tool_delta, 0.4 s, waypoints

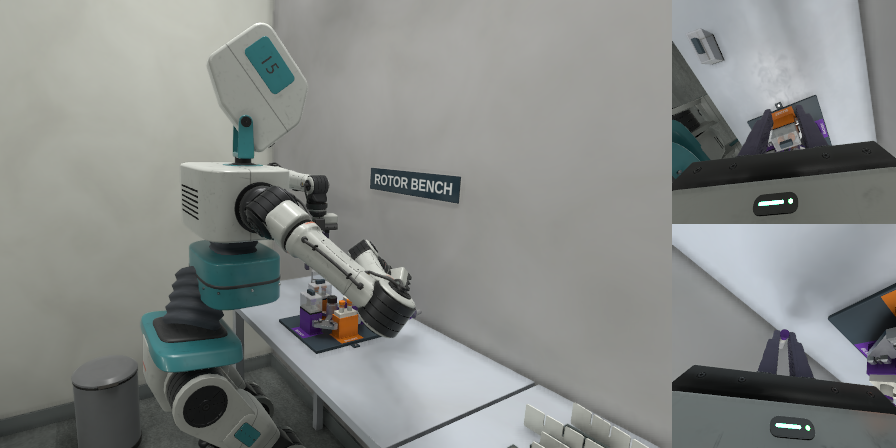R 220 460 1141, 55 74 38, -80 35 49, 15. L -54 383 1330, 0 100 0, 95 0 31, 45. Base. Camera 1232, 1 18 98, 100 -3 0

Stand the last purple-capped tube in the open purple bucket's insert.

R420550475509521422496 L602535511500500517500 B500500500
